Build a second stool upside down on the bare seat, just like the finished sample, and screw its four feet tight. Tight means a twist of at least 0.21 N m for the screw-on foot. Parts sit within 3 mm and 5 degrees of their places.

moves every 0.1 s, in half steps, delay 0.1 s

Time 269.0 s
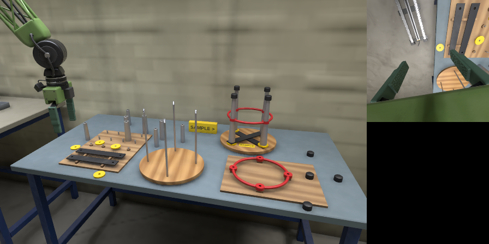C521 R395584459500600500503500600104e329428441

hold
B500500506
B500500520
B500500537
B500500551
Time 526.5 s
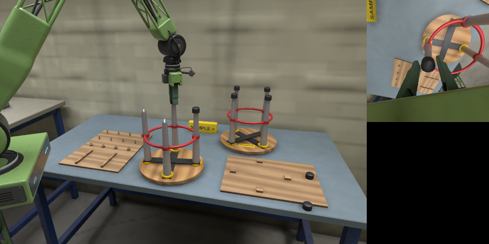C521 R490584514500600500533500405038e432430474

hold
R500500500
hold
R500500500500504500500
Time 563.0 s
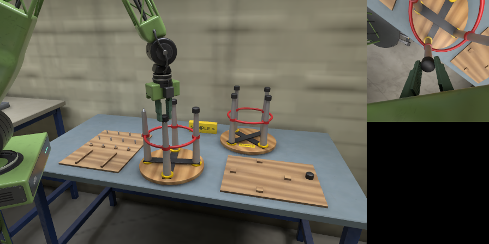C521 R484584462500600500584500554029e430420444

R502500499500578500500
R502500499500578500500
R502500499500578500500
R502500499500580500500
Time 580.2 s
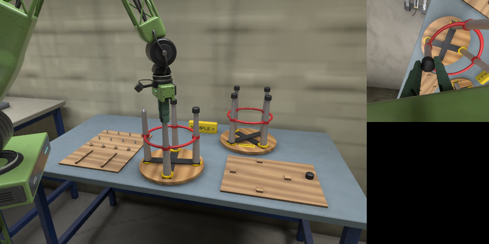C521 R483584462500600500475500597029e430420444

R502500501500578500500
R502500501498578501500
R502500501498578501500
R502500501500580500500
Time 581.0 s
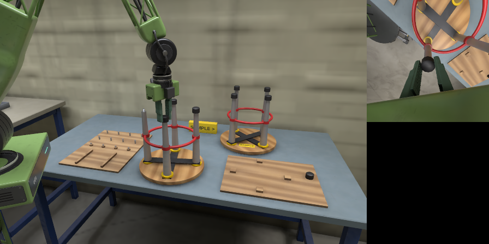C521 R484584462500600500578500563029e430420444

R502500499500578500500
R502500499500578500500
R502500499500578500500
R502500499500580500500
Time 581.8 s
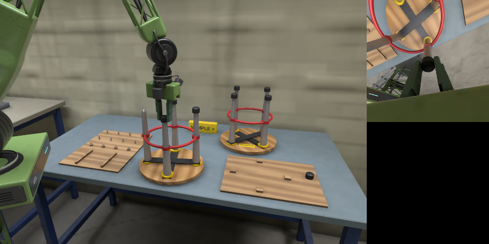C521 R484584462500600500586500449029e430420444

R502500499500578500514
R500500500500554500510
R500500500500522500500
hold
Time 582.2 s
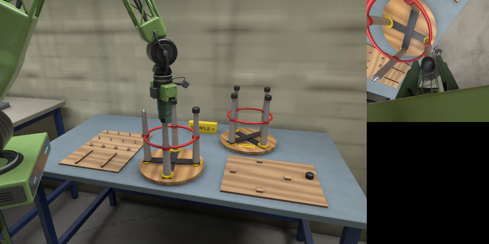C521 R484585462500600500553500415039e430420444

R500500500500498500500
R500500500500474500500
R500500500500442500500
R500500500500426500500
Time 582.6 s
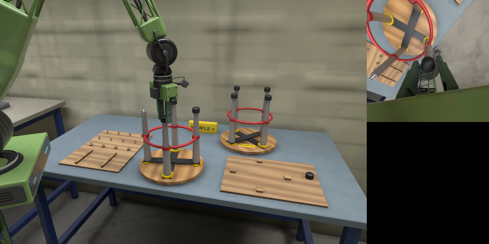C521 R484584462500600500570500428039e430420444

R500500500500422500500
R498500501500422500500
R498500501500422500500
R500500500500422500500
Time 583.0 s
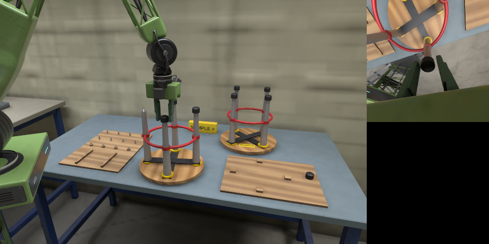C521 R484584462500600500596500473039e430420444

R500500500500422500500
R500500500500422500500
R500500500500422500500
R500500500500422500500
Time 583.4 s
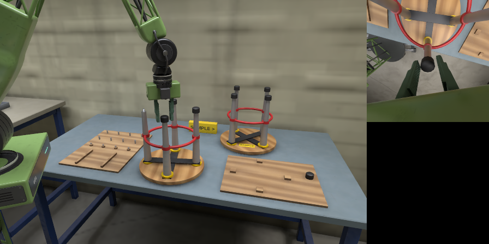C521 R484584462500600500594500533039e430420444

R500500500500422500500
R500500500500420500500
R500500500500420500500
R500500500500422500500
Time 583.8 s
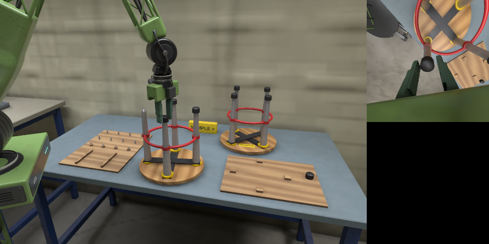C521 R484584462500600500558500582039e430420444

R498500499500422500500
R499500498500422500500
R500500500500422500500
R500500500500422500500
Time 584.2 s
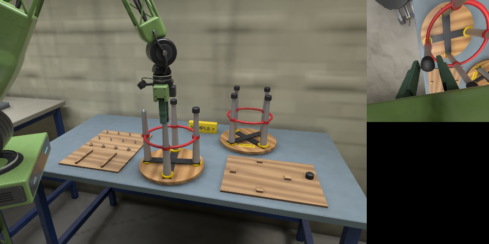C521 R484584462500600500501500600039e430420444

R500500500500422500500
R500500500500422500500
R500500500500422500500
R500500500500422500500
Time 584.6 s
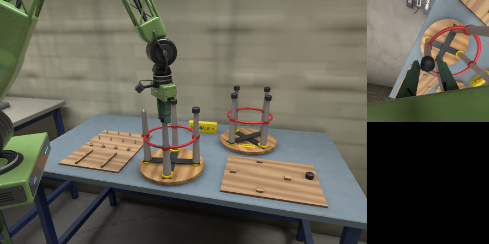C521 R484584462500600500438500578039e430420444

R499500498500422500500
R500500500500422500500
R500500500500422500500
R500500500500420500500
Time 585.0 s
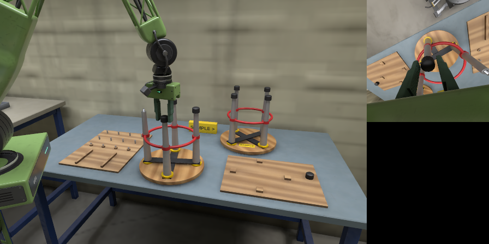C521 R484584462500600500407500536039e430420444

R502500499499420498500
R502500499499422498500
R500500500500422500500
R500500500500422500500
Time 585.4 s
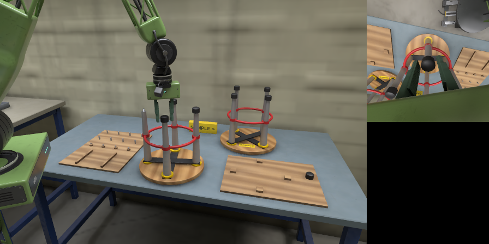C521 R484584462500600500403500476039e430420444

R500500500500422500500
R500500500500422500500
R500500500500422500500
R500500500500422500500
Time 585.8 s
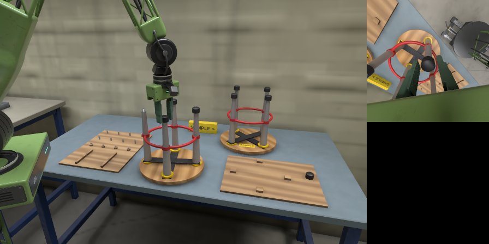C521 R484584462500600500434500425039e430420444

R500500500500422500500
R500500500500422500500
R500500500500426500500
R500500500500452500500
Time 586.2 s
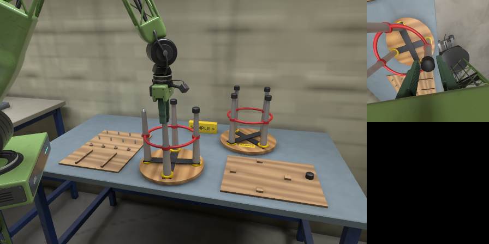C521 R484584462500600500496500400039e430420444

R500500500500482500500
hold
hold
R500500500500502500485
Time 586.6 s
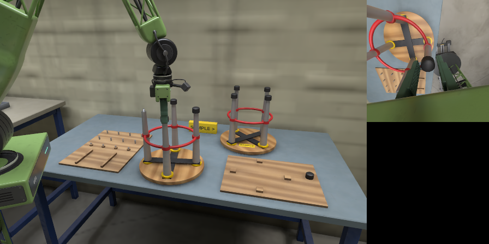C521 R484584462500600500504500400039e430420444

hold
hold
hold
hold
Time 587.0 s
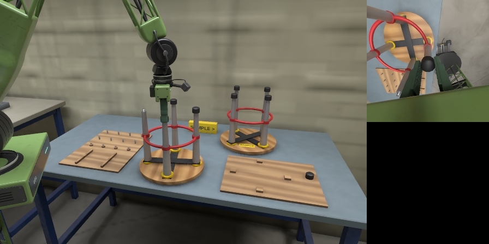C521 R484584462500600500503500400029e430420444

R500500500500500500493
R500500500500514500500
R500500500500546500504
R500500500500572500500
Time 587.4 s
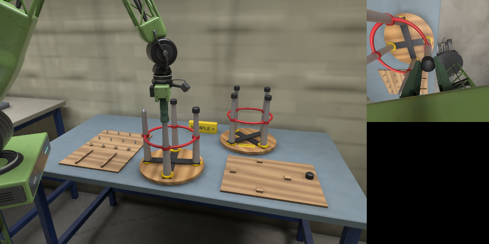C521 R484584462500600500493500400028e430420444

R500500500500578500500
R500500500500578500500
R500500500500580500500
R500500500500580500500
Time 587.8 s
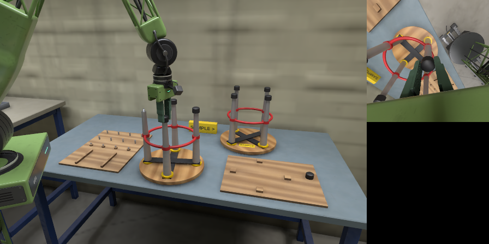C521 R484584462500600500438500422028e430420444

R500500500500578500500
R500500500500578500500
R500500500500580500500
R500500500500580500500
